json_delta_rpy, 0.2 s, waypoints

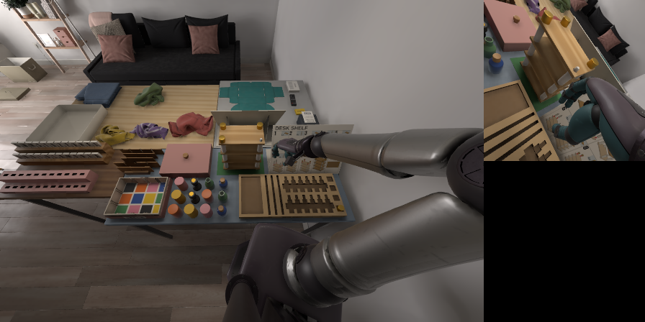R 424 170 279, -1 1 -100, 55 83 0, 38, tips 15 20 124, 23 73 125, 7 74 125, -10 40 66, -21 39 60. Camera 6 180 868, 50 20 -84, 38 -92 0

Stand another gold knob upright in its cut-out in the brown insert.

{"arm": {"position": {"x": 4.3, "y": 120.8, "z": 30.0}, "rotation": {"roll": 0.2, "pitch": -0.2, "yaw": 1.4}, "grip": 0.39, "thumb": {"thumb_x": -0.1, "thumb_y": 0.1, "thumb_z": 0.0}, "middle": {"middle_x": 0.0, "middle_y": 0.3, "middle_z": 0.1}, "ring": {"ring_x": -0.1, "ring_y": 0.1, "ring_z": -0.6}, "little": {"little_x": 0.3, "little_y": 0.0, "little_z": 0.2}}}
